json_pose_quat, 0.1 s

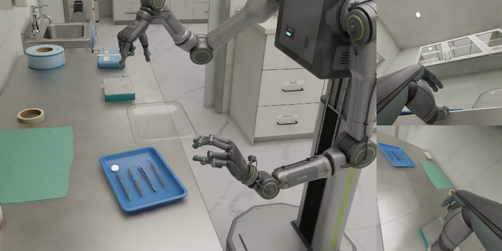R 664 -271 154, 0 0 -100, 82 58 0, 84, tips 18 -13 147, 18 124 148, 7 52 89, -12 48 79, -26 46 71. L 520 209 29, 95 -32 0, -10 -27 -96, 48, tips 18 -23 148, 28 -88 149, 7 -89 149, -12 -47 79, -25 -46 71. Camera 790 1208 666, -20 -86 -47, -98 21 3
{"right": {"position": [0.664, -0.271, 0.154], "rotation": [0.000, 0.460, 0.888, 0.002], "gripper": 0.084, "thumb": [0.018, -0.013, 0.147], "index": [0.018, 0.124, 0.148], "middle": [0.007, 0.052, 0.089], "ring": [-0.012, 0.048, 0.079], "little": [-0.026, 0.046, 0.071]}, "left": {"position": [0.520, 0.209, 0.029], "rotation": [0.323, -0.491, 0.510, -0.628], "gripper": 0.048, "thumb": [0.018, -0.023, 0.148], "index": [0.028, -0.088, 0.149], "middle": [0.007, -0.089, 0.149], "ring": [-0.012, -0.047, 0.079], "little": [-0.025, -0.046, 0.071]}}

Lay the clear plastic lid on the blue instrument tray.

{"right": {"position": [0.665, -0.272, 0.154], "index": [0.018, 0.123, 0.148], "little": [-0.025, 0.046, 0.071]}, "left": {"position": [0.519, 0.169, 0.015], "rotation": [0.314, -0.408, 0.522, -0.680]}}
